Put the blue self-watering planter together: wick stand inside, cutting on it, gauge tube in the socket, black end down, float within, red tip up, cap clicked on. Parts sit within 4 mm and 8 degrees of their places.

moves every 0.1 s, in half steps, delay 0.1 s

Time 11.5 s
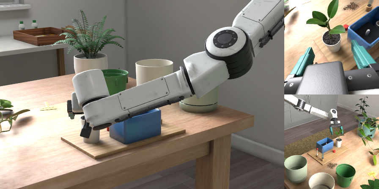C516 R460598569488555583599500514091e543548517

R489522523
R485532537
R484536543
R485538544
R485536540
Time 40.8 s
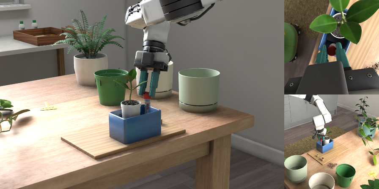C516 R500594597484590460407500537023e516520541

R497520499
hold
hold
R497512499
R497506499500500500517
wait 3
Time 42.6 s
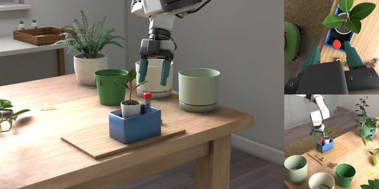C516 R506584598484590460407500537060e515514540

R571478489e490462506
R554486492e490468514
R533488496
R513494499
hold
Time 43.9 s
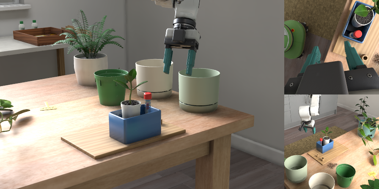C516 R523577596484590460407500537060e513506539

done
